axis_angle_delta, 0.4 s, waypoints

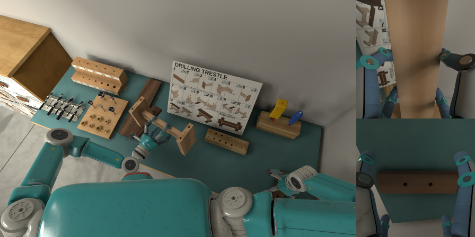R 131 -546 76, -1 -1 -100, 21 -98 0, 126, tips 0 -77 121, 76 0 121, 0 77 121, -76 0 121. L 400 -58 199, 80 -61 -2, 49 61 62, 78, tips 0 48 123, 44 0 123, 0 -43 122, -49 0 122. Base. Camera 28 -166 1025, 44 4 -90, -4 -100 -7

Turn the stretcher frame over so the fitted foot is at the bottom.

right position: 0.0 0.0 0.0; rotation: 0.64 -0.10 -0.76 0.6; thumb: 0.0 0.0 0.0; index: 0.0 0.0 0.0; middle: 0.0 0.0 0.0; ring: 0.0 0.0 0.0
left position: 3.1 4.0 -1.6; rotation: 0.79 -0.60 -0.05 7.0; gripper: 6.3; thumb: 0.0 -4.4 -1.5; index: -6.0 -0.4 -3.6; middle: 0.6 5.7 -3.9; ring: 5.5 -0.3 -2.8
base: -0.1 0.0 -0.1
